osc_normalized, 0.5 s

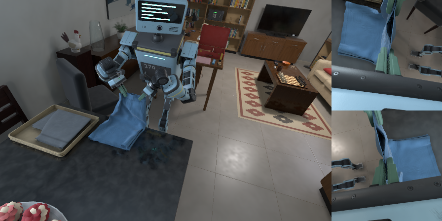R 551 -40 1014, 5 57 -82, 100 -2 6, 6. L 548 61 1014, 4 -58 -82, -100 1 -6, 3. Base. Camera 1375 422 1610, -78 -18 -60, -30 95 10

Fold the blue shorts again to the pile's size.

[0.306, 0.032, -0.027, 0.006, 0.168, 0.005, 1.00, 0.306, 0.030, -0.029, -0.002, 0.174, -0.001, 0.99, 0.000, 0.000, 0.000]
